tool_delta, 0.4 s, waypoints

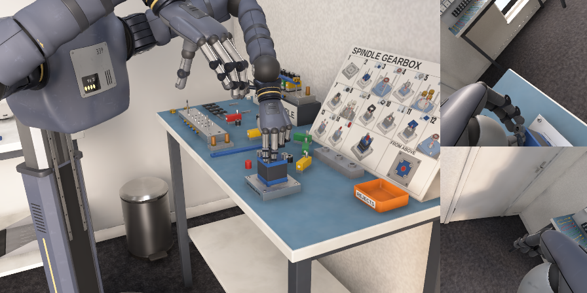R -26 192 729, 0 100 0, 87 0 -49, 96, tips 15 -12 123, 21 106 124, 4 106 125, -13 107 122, -28 104 102. L 97 467 1058, 0 100 1, -8 -1 100, 7, tips 15 -35 124, 24 -58 125, 6 -56 125, -10 -41 57, -22 -41 52. Base. Camera 575, -2 38 92, 100 5 0

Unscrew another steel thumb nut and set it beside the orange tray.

R500500500 L502500500500501452493t501492498i499503499m500504499r499500500l500500500 B500500500
